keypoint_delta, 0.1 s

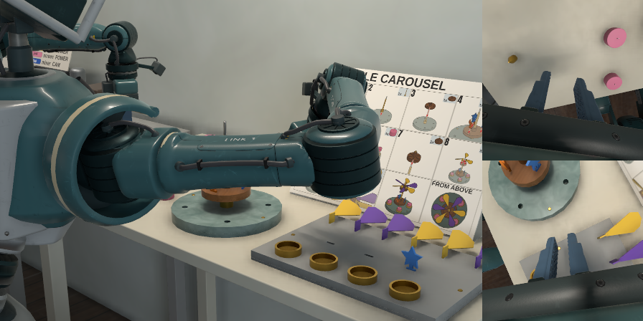R 104 388 1179, -27 86 43, 84 0 54, 16. L -261 381 1489, 0 100 0, 30 0 -95, 34. Base. Camera 496, 0 29 96, 100 1 0

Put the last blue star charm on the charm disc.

R552511460489502481481502491 L500500500500500500500500500 B500500500
